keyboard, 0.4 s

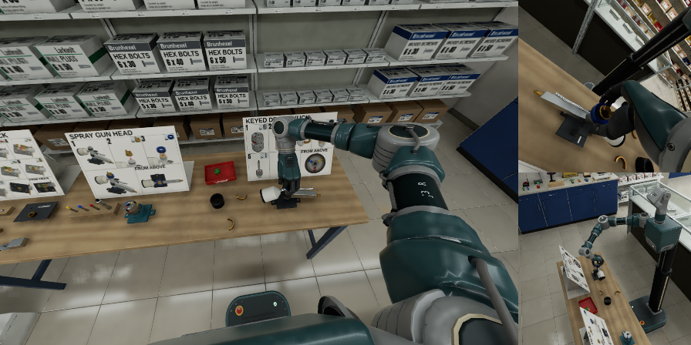R 119 561 378, 0 100 0, 15 0 -99, 41, tips 15 17 125, 24 74 126, 6 74 126, -10 40 66, -21 39 60. Base. Head -8 52. Camera 706, 0 79 61, 100 0 0

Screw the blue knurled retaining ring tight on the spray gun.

> f1 e6 x18 thumb 4 41 -14 index -2 -22 -5 middle -1 -20 -7 ring 0 0 -4 little 1 1 -5
